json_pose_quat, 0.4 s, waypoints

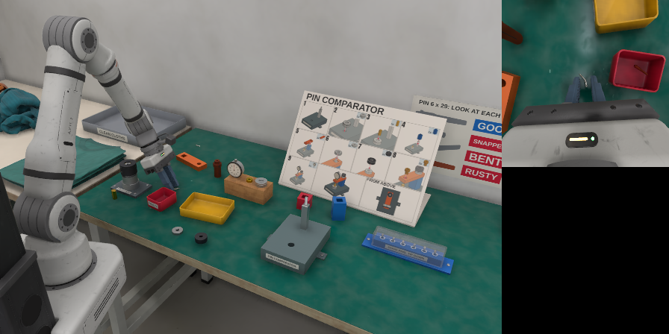R 453 -150 15, -8 -42 -90, -98 20 0, 20. Camera -673 -610 746, 86 16 -49, 18 -98 0
{"arm": {"position": [0.453, -0.150, 0.015], "rotation": [0.169, 0.619, -0.755, 0.139], "gripper": 0.020}}

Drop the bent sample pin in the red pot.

{"arm": {"position": [0.453, -0.150, 0.014], "gripper": 0.000}}
